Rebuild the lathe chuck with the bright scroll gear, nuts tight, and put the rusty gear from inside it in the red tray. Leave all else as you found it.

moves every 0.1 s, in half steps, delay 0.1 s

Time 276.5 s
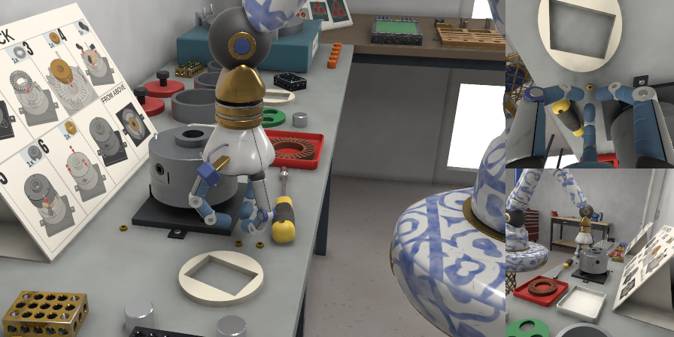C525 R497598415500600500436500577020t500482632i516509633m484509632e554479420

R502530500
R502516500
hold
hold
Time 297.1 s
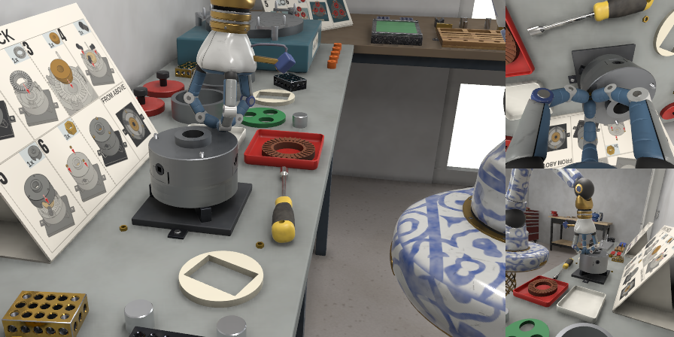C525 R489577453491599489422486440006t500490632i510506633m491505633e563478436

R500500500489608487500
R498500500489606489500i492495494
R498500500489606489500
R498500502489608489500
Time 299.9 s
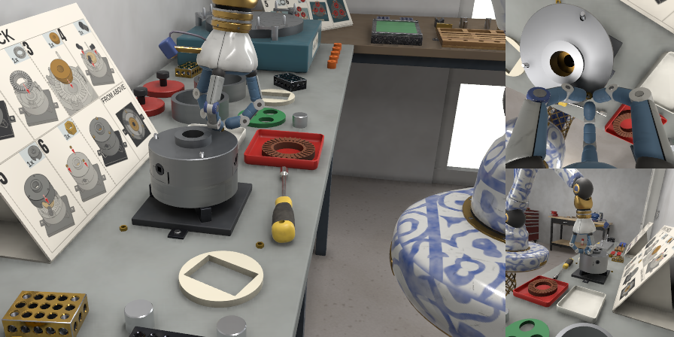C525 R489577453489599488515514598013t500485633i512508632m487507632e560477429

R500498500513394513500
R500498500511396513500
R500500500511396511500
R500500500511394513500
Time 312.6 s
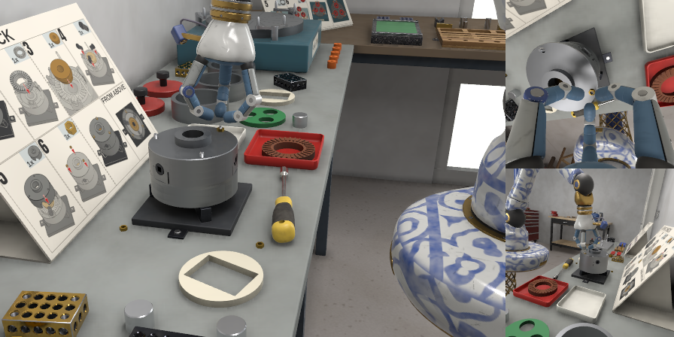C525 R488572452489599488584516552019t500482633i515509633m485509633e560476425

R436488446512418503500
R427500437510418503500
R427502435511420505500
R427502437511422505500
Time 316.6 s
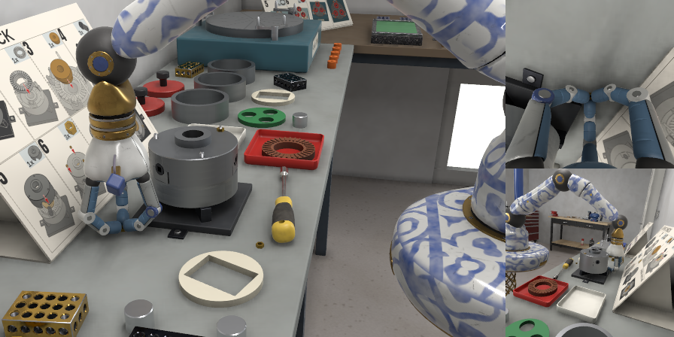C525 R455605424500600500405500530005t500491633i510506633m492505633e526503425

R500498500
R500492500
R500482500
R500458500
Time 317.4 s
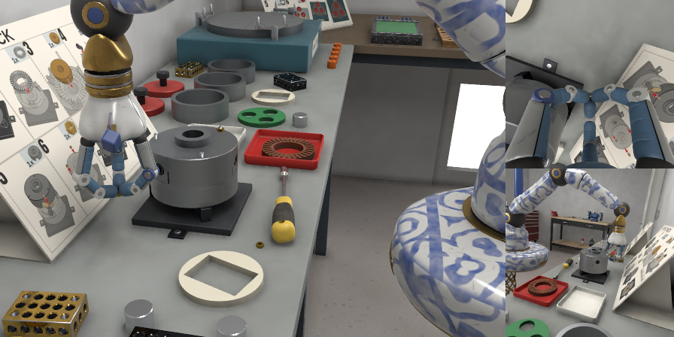C525 R455587424499600500405499530005t500491633i510506633m492505633e530498425

R524410504500492498500
R527438505500456498500
R526464503500416500500
R528478503500396500500
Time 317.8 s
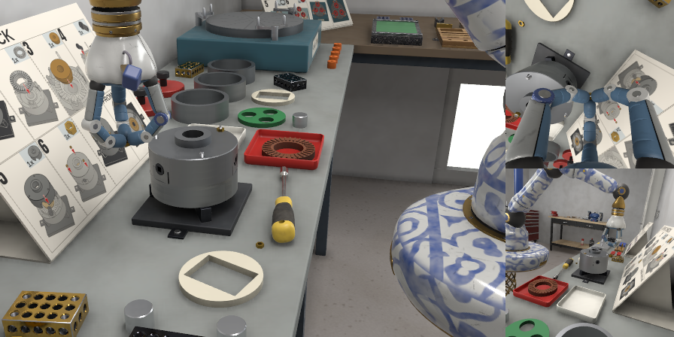C525 R460571425500600500400500507005t500491633i510506633m492505633e538490425

R533484505502392500500
R535490507502392500500
R537494506500392500500
R539496506500392498500i492496495e531486527
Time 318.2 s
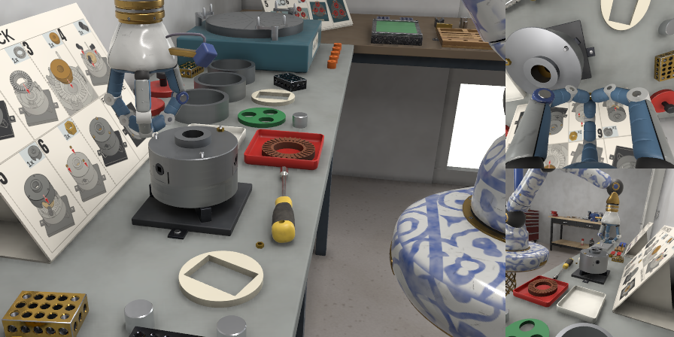C525 R469568426499600500435499424005t500491633i510506633m492505633e547484430

R539498506502390500500e531488525
R537500506500390500500
R535502505500392500500
R531504505500392500500
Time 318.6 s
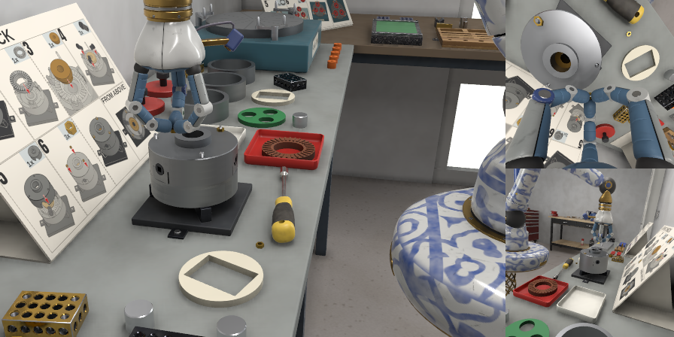C525 R476568427499600500503500400004t500491633i510506633m492505633e552482434

R528508503500398500500
R530522503500434500500
R531534505500472500500
R520528502
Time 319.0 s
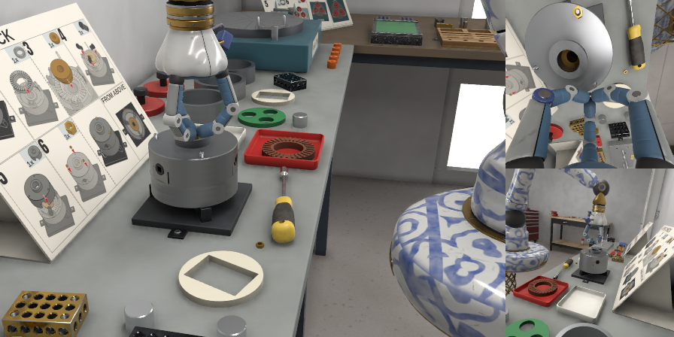C525 R483572428500600500560500420004t500491633i510506633m492505633e557480438

R506518501
R500508500500500500500
hold
hold
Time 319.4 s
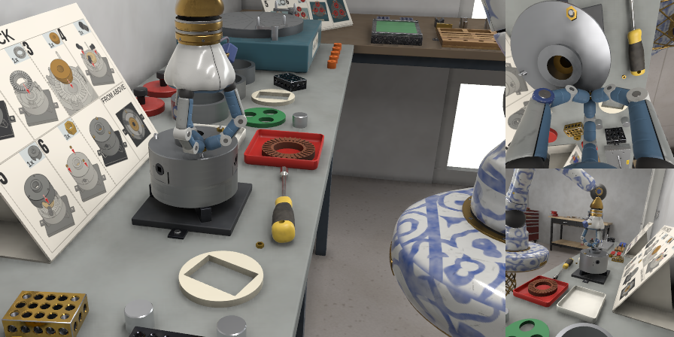C525 R484575428500600500562500421004t500491633i510506633m492505633e558480438

R498504500
R498506500502500500500
R498504500
hold
hold
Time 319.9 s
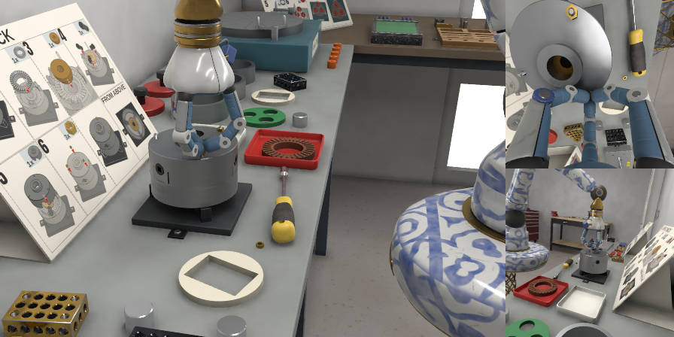C525 R484576428500600500562501421004t500491633i510506633m492505633e557481438

R500502500i492496494
R500504500500506500500
R502504500506544501500
R504504500511586505500
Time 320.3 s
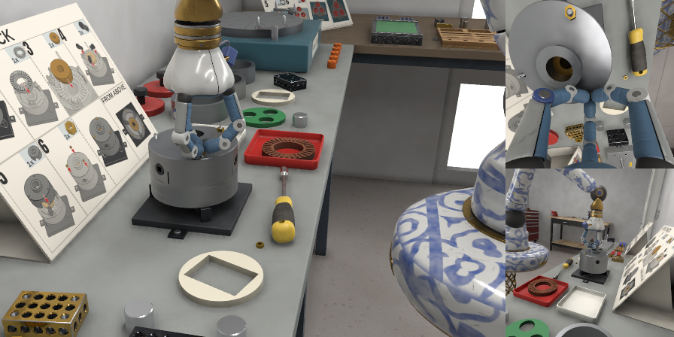C525 R484576428499600501556501417004t500491633i510506633m492505633e557481438

R504504500507604505500
R502504500501606506500
R502504500499606506500
R502504500498606504500
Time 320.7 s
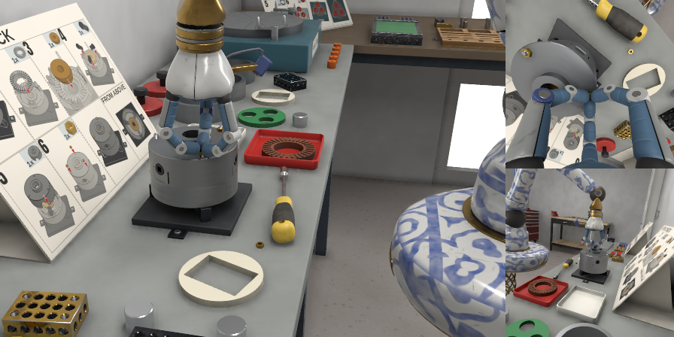C525 R484576429497600507473506404005t500491633i510505632m491505633e558478430

R502504500496606504500
R502502500497606506500
R500504500499608506500
R500504500499608506500
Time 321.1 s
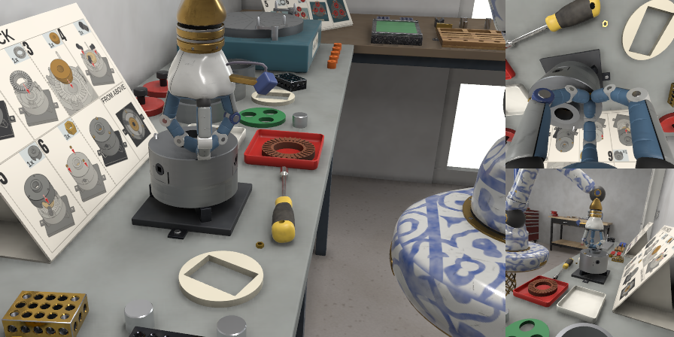C525 R484576429498600507417502445005t500491633i510506632m491505633e558478427

R500504500497606506500
R500504500497606506500
R498502500499606508500
R498502500499606508500
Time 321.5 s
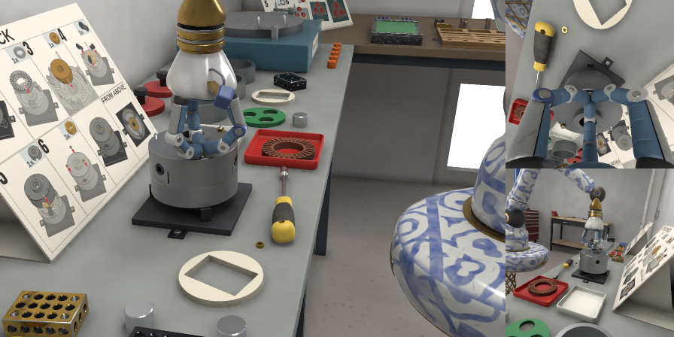C525 R485576428498600507403497523005t500491632i510506632m491505633e557478424

R498502500497606508500e499500494
R498502500497606508500
R498502502497606508500
R498502502497606508500
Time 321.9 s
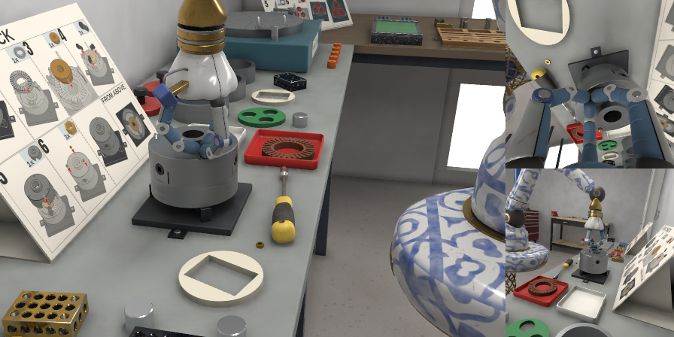C525 R485577428498600507450492586005t500491632i510506632m491505633e558477421

R498502502497606508500
R498502502499606508500
R498502502499608508500
R498502502497608510500
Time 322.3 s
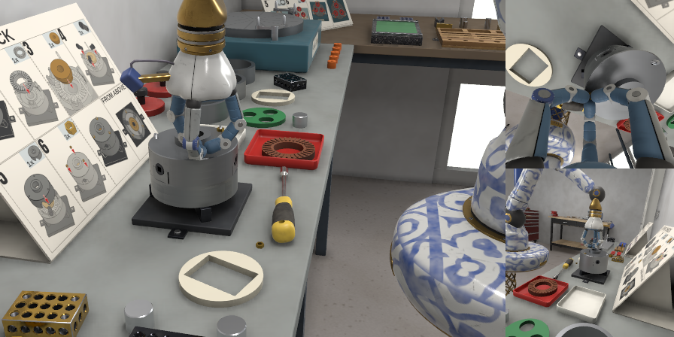C525 R484577428497600508528493596005t500491633i510505633m491505633e557477418

R498502504497606510500
R500502504499598508500
R500502504498560504500
R500502504500522502500
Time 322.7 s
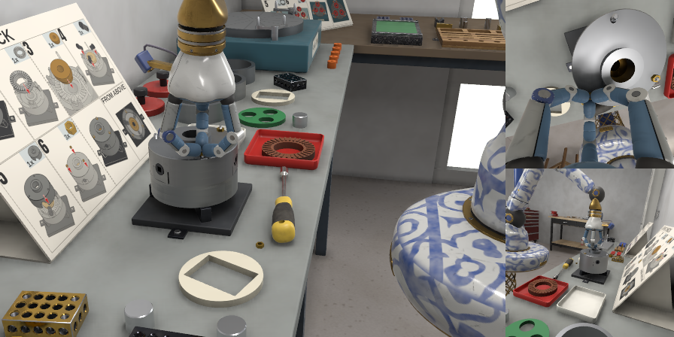C525 R484577428497600508586498551005t500490633i510505632m491505633e558477415

hold
hold
R500502504500492498500t500504498i494497496m506498497
R500500504500478498500t500501499i498499499m502499499
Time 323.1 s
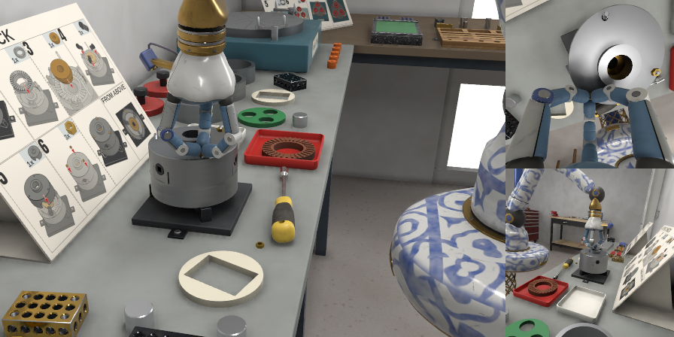C525 R484577428497600509588499548005t500490633i510505632m491504633e558477414

R500500504502444496500t500499500i501500500m499500500
R500498504503410492500t500498500i502501500m499501500
R500498502505394491500t500498500m498502500
R500500500503392492500t500498500i503502500m498502500
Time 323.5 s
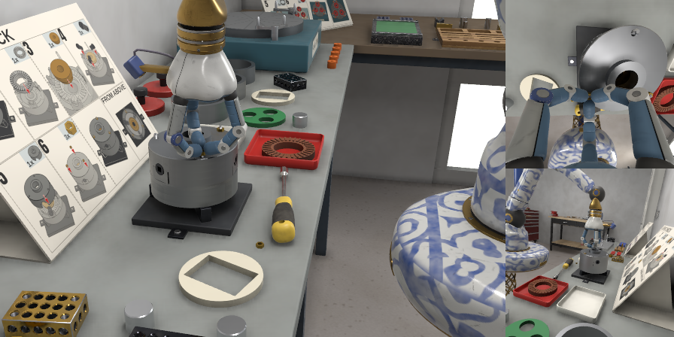C525 R484576429497600508554494584007t500488633i510506632m490505633e558477416

R500500500503394492500t500497500i503502500m497502500
R500500500503394492500t500497500i502501500
R500500500503394492500t500498499
R500500500503392492500m499501500
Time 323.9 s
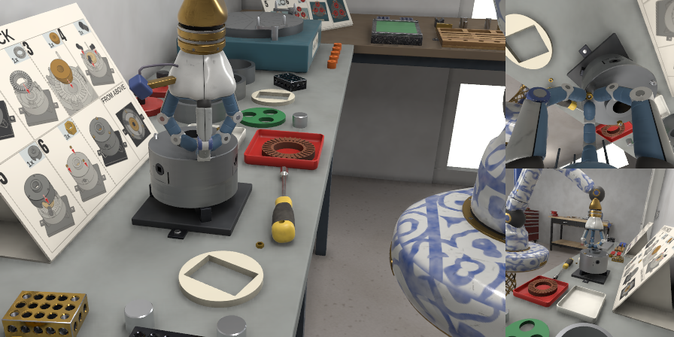C525 R484576428497600508474491596014t500485633i513507632m487507633e558477419

R500500500503392490500
R500500500503394490500
R500500500503394492500
R500500500503394494500
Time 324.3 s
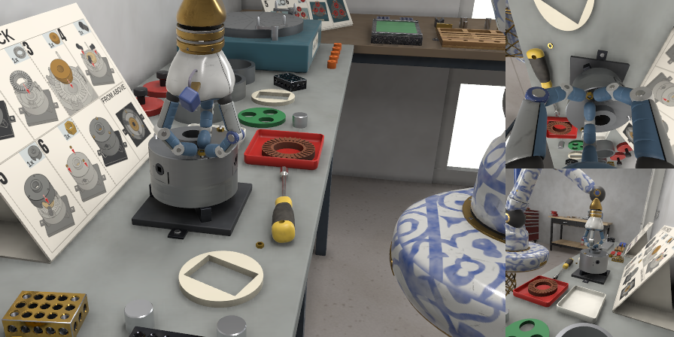C525 R484576428498600508411494546015t500485632i513507632m487508633e558477422

R500500500503394492500
R500500500505394491500
R500500500503394492500
R500498500503394492500
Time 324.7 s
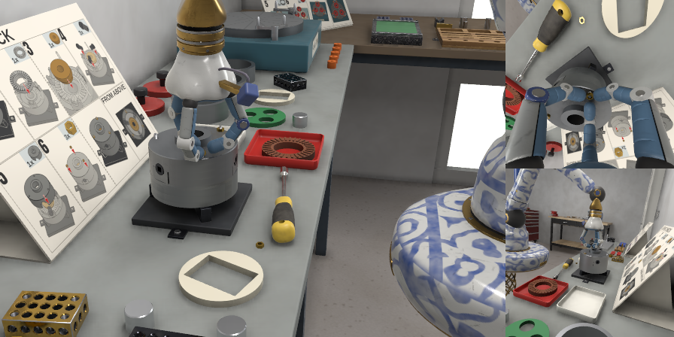C525 R484576428497600508410501457015t500485632i513507632m487508633e558478425

R500498500503394492500e500502522
R500500500503394492500t500503500i497499500m503498500
R500502500503394492500t500505500i496498500m505497500
R500504500503402494500i496498500
